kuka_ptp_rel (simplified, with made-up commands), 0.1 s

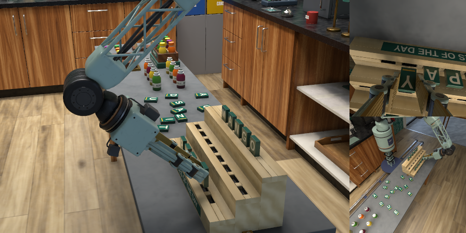R joints 3 71 62 -2 94 -2, 780 -52 104, -74 0 -67, 0 -100 0, 35. Torso joints 226. Camera 1035 858 642, -20 -90 -39, -97 23 -2

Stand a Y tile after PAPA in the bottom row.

PTP_REL {A1 -0.01, A2 0.20, A3 -0.14, A4 0.01, A5 -0.05, A6 0.01}
GRIP(0.0)
